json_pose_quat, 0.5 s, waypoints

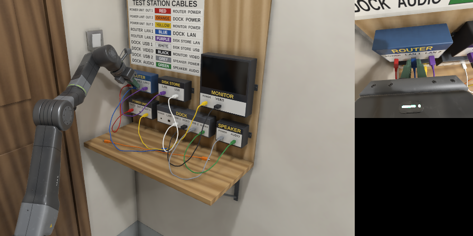R 746 239 1040, 70 0 -71, 1 -100 1, 14. Base. Camera -201 -777 1426, 72 58 -37, 63 -78 0
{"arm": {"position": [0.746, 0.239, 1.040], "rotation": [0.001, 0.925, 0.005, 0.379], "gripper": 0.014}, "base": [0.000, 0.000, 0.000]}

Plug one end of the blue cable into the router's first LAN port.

{"arm": {"position": [0.751, 0.239, 1.039], "rotation": [0.002, 0.924, 0.006, 0.382], "gripper": 0.000}}
